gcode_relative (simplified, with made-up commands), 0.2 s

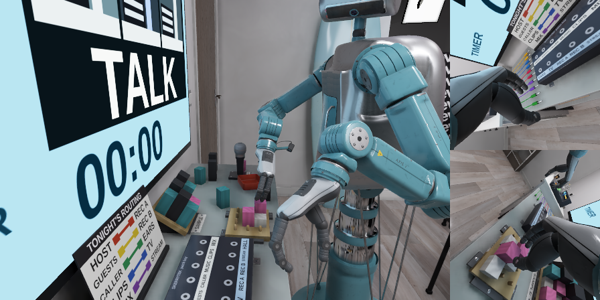R 344 144 103, 24 1 -97, -4 100 0, 33, tips 15 22 124, 21 70 125, 4 71 125. L 266 541 165, -14 32 -94, -92 -40 0, 58, tips 15 -10 124, 21 -83 125, 4 -84 125. Base. Camera 344 987 482, 13 -95 -27, -99 -13 -1

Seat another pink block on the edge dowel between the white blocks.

T1 G91 G1 X0.2 Y0.1 Z-0.9 A-0.2 B2.8 C-0.4 S12.9
T1 M100 (thumb) -0.3 5.3 0.0
T1 M100 (index) -0.5 -6.4 0.1
T1 M100 (middle) 0.0 -7.1 0.1
